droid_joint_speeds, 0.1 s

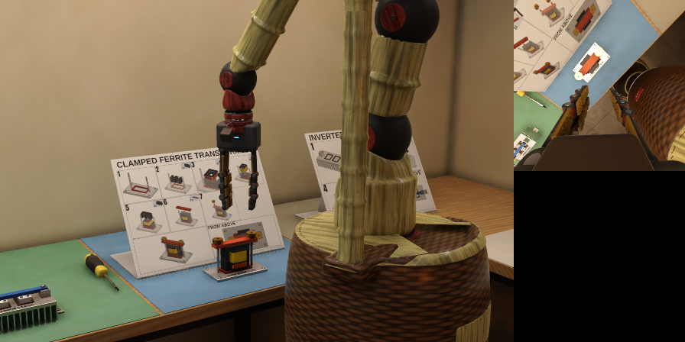R joints -1 -13 37 122 -1 34 67, 377 1 1002, 0 -1 -100, -91 -41 0, 45. Torso joints 263. Base. Camera -587 1155 1420, 60 -76 -23, -78 -62 0

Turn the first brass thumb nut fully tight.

[0.00, -0.03, -0.01, 0.03, 0.00, 0.01, 0.00, 0.66, 0.000, 0.000, 0.000, 0.00]
